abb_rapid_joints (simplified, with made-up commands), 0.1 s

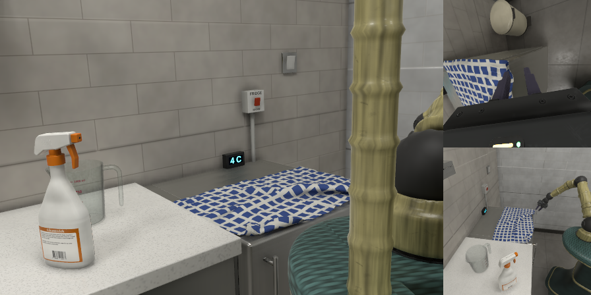R joints 60 57 39 97 139 -16 -126, 598 -281 25, 47 7 -88, -74 -51 -44, 29. Torso joints 682. Camera -432 353 401, 97 -11 -21, -13 -99 -5
MoveAbsJ [59.5,57.5,39.2,96.6,139.4,-16.5,-125.8], v10, fine, tool0;
g_MoveTo 29.4;
Set_torso [681.7];

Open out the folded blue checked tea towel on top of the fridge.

MoveAbsJ [60.5,55.3,42.5,98.6,138.6,-21.1,-128.0], v150, fine, tool0;
g_MoveTo 44.3;
